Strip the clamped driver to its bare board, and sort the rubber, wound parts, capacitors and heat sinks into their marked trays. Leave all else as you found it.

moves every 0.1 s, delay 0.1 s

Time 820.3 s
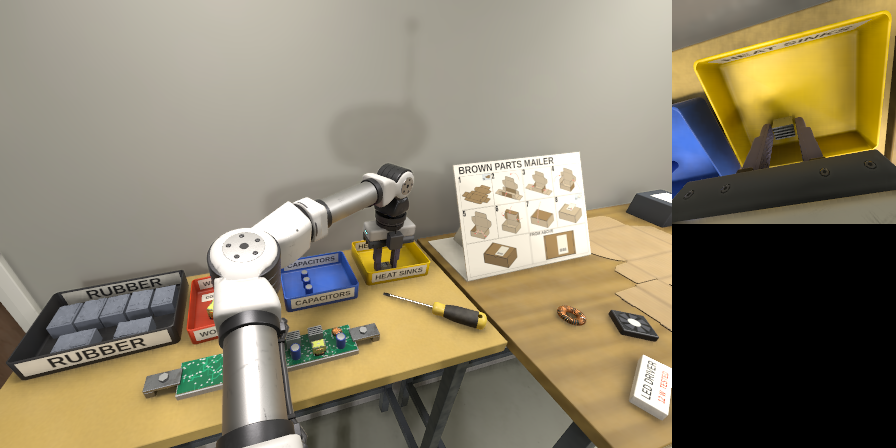C531 R532620394500600500597500525032e470566328

R498469499
R491466493
R482474485
R473482477
R467487471
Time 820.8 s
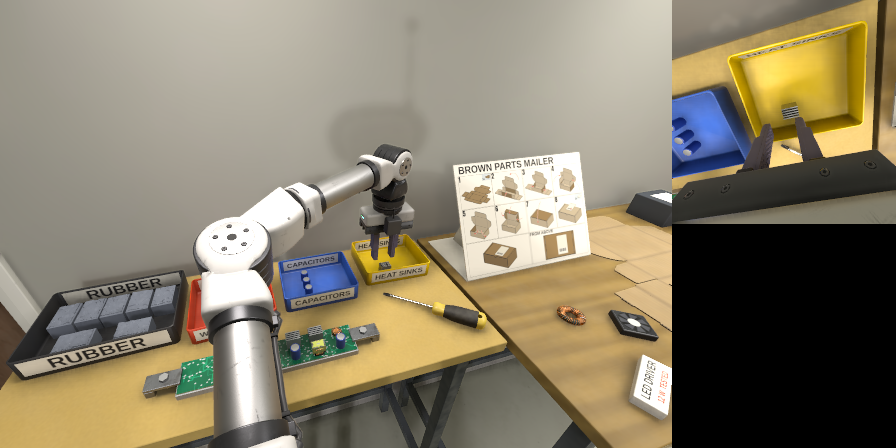C531 R528608391500600500597500525032e466560325

R462491467
R458494464
R456497462500499500500
R456499462
R456499462e459497459
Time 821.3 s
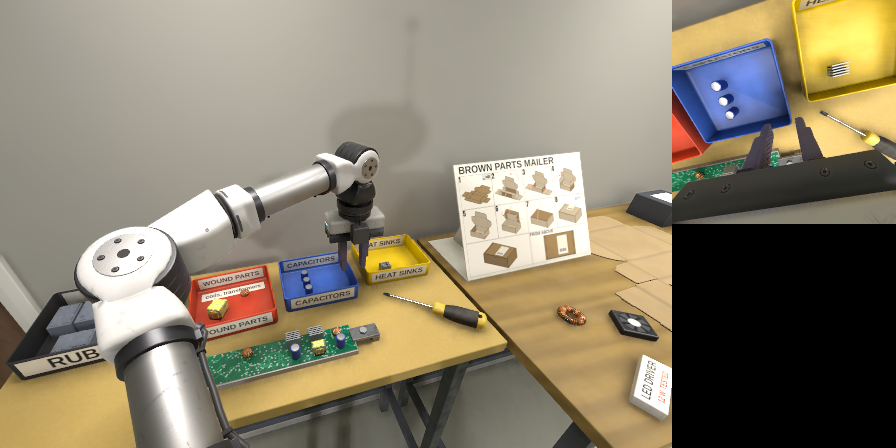C531 R508604373500600501597500526032e443556310

R456500462e462497456
R455501461
R456502461499499500500
R456503462
R457504463
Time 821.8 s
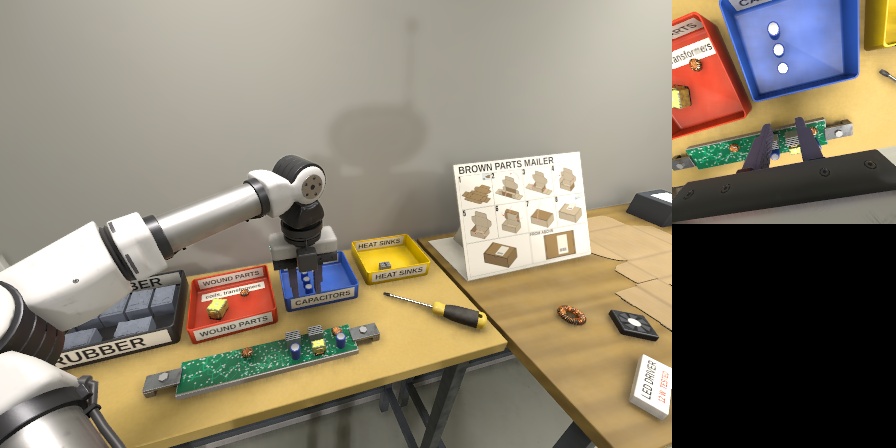C531 R484604353500600501596500527032e423556286

R459506465
R464509469
R470513475
R477517481
R487523489
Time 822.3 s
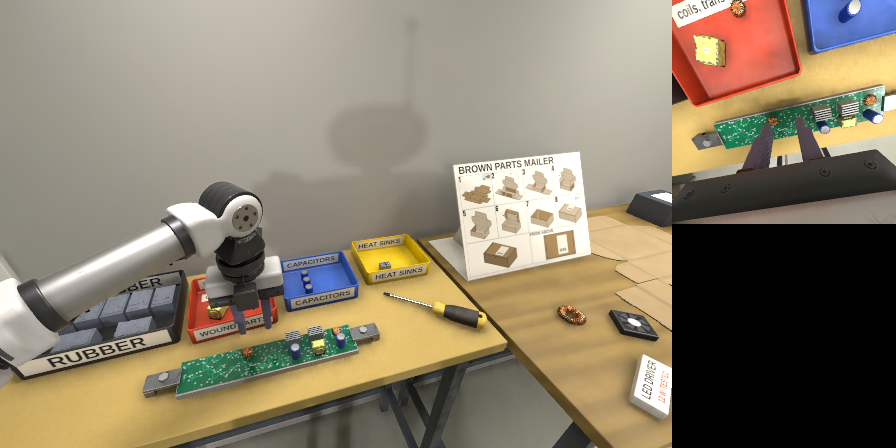C531 R464608336500600500596500527032e412562262

R496527496
R500524500
R500516500
R500508500
hold
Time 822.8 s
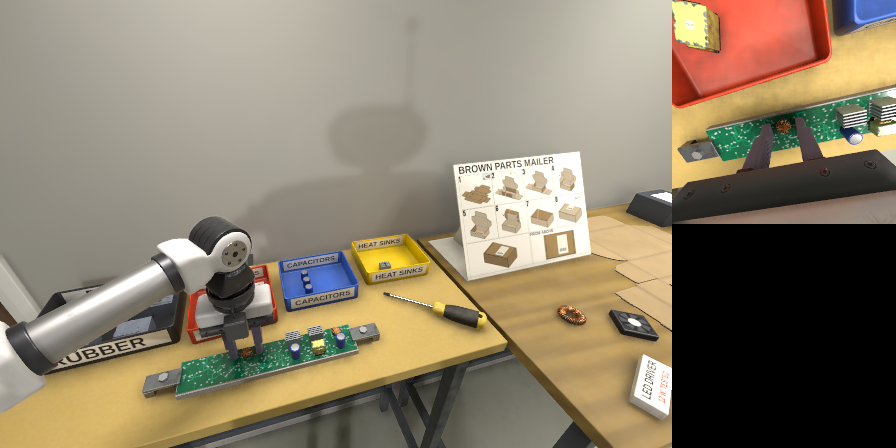C531 R461619333500600500596500527032e410568258

hold
R500499500500500500468
hold
hold
hold
hold
